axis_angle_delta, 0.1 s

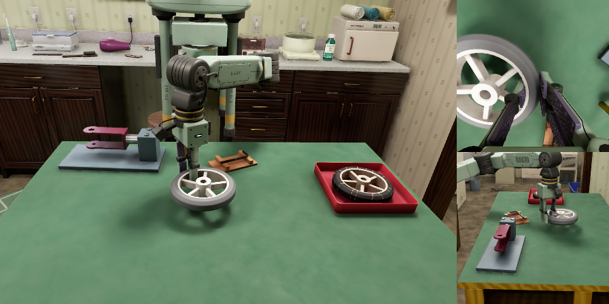R 806 -37 57, 0 1 -100, -89 -45 0, 20. Base. Camera 1481 -32 486, -87 11 -48, 10 99 4

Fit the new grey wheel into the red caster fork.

position: -1.1 -5.4 0.3; rotation: -0.02 -0.05 1.00 6.1; gripper: 0.0
base: 0.0 0.0 0.0
